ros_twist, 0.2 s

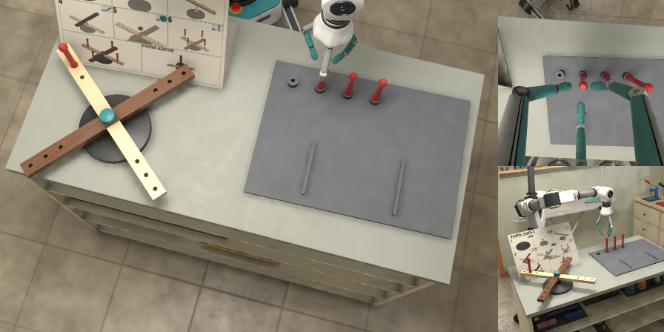R 647 -96 152, 0 0 -100, 94 34 0, 37, tips 0 -26 200, 22 13 199, -21 12 199. Base. Camera 1131 -542 1422, -26 13 -96, 47 88 -1

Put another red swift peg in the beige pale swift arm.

twist: {linear: {x: 0.001, y: 0.013, z: -0.024}, angular: {x: 0.00, y: 0.02, z: 0.07}}
gripper: {position: 0.038}
thumb: {thumb_x: 0.000, thumb_y: 0.000, thumb_z: 0.000}
index: {index_x: 0.000, index_y: 0.000, index_z: 0.000}
middle: {middle_x: 0.000, middle_y: 0.000, middle_z: 0.000}
cmd_vel: {linear: {x: 0.000, y: 0.000}, angular: {z: 0.00}}
